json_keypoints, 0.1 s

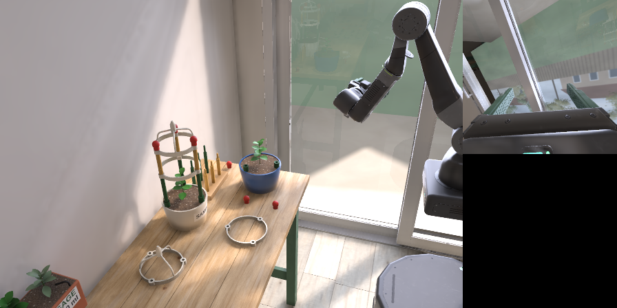R 394 -284 314, -38 -92 -7, 89 -39 22, 110. Base. Camera 350 1389 988, 33 -79 -52, -94 -34 -7
{"arm": {"points": [440.2, -173.4, 322.6, 336.1, -258.6, 299.6, 452.3, -309.2, 328.3]}, "base": [0.0, 0.0, 0.000]}

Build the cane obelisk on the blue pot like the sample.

{"arm": {"points": [441.8, -172.1, 321.8, 337.7, -257.3, 299.1, 453.9, -307.9, 327.7]}, "base": [28.7, 23.3, 0.000]}
